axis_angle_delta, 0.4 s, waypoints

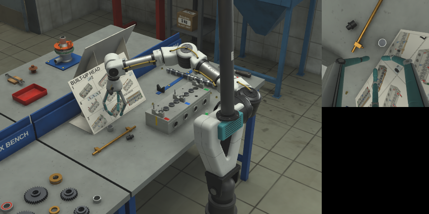R 721 -36 77, 0 0 -100, 99 11 0, 43, tips 0 -28 199, 24 14 200, -24 14 199. Base. Camera -820 1219 1388, 58 -60 -54, -72 -69 -2

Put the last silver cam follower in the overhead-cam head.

position: -1.5 5.9 -1.4; rotation: 0.13 -0.11 0.98 3.2; gripper: 4.3; thumb: 0.0 0.0 0.0; index: -0.1 -0.1 0.0; middle: 0.0 0.0 0.0
base: 0.0 0.0 0.0
